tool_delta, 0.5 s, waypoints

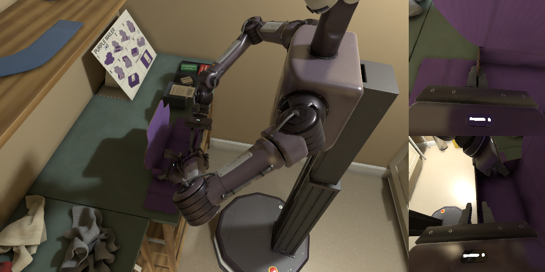R -2 957 789, -14 64 -76, -98 3 20, 24. L -135 999 666, -68 73 13, 19 0 98, 2. Base. Camera 1823, 3 75 66, 100 -4 0

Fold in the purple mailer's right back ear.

R470527401492501547476 L494499506500500500498 B500500500
